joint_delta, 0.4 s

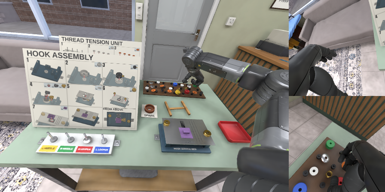R joints 132 69 -124 84 -113 94 -54, 506 -591 58, 27 -1 -96, -34 -93 -9, 20, tips 17 23 106, 17 71 108, 6 43 74, -10 40 66, -22 39 60. L joints 132 68 -68 100 92 -109 32, 419 369 313, 0 0 -100, -100 0 0, 96, tips 15 12 123, 21 -106 124, 4 -106 125, -13 -107 122, -28 -104 102. Torso joints 184. Base. Head -29 32. Camera 153 -44 415, 65 -41 -64, -48 -88 8

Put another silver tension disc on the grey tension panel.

R429464512357545455551501t500500500i500500500m500500500r500500500l500500500 L499501501501501500500500 B500500500 E500500
